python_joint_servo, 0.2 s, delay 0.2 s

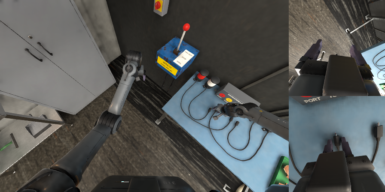R joints 74 73 -122 84 -31 -17 143, 419 -594 18, 26 -23 -94, -67 -74 0, 32. L joints 40 -11 -16 67 5 -108 14, 609 61 183, 0 0 -100, 0 -100 0, 94. Torso joints 555. Base. Camera 217 1 813, 37 1 -93, 2 -100 0
right.servo_j([1.295, 1.274, -2.126, 1.470, -0.538, -0.291, 2.491])
right.gripper.move(0.032)
left.servo_j([0.691, -0.195, -0.275, 1.165, 0.095, -1.879, 0.243])
left.gripper.move(0.094)
torso.move(0.555)
base.move(0.000, 0.000, 0.000)

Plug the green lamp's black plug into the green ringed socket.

right.gripper.move(0.000)
